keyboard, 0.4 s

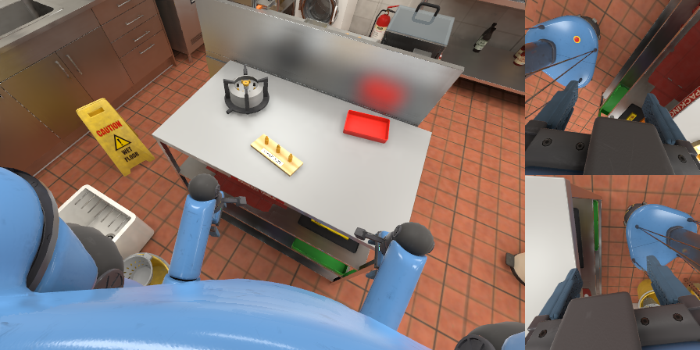R 342 749 146, 0 100 0, -28 0 -96, 94. L -148 749 275, 0 100 0, 13 0 99, 94. Base. Camera 1755, 0 86 51, 100 0 0

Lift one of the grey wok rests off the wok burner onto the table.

B 24 23 -3.3
